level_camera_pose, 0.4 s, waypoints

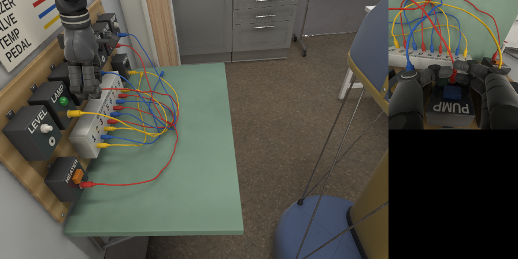R -304 359 568, -15 99 0, 4 0 -100, 2, tips 0 -13 159, 15 9 159, -15 15 161. Base. Camera 1410, -6 67 74, 100 9 0
R424590392485599500504500400002t500500500i500500500m500500500 B500500500

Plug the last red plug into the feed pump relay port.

R423590392485599500503500400000t500516489i500489493m500482491
